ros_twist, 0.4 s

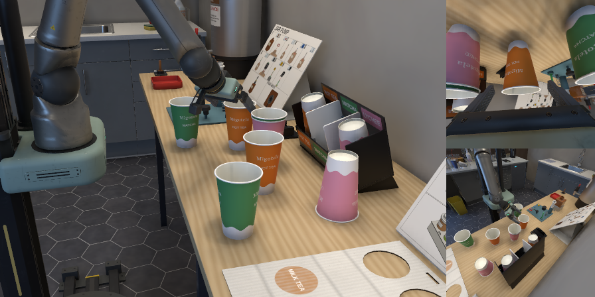R 492 -41 137, 54 51 -67, -69 73 0, 108. Camera 180 -1163 502, 23 89 -39, 97 -25 0

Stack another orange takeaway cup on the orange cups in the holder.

twist: {linear: {x: 0.059, y: 0.059, z: -0.083}, angular: {x: 0.00, y: 0.00, z: 0.00}}
gripper: {position: 0.108}
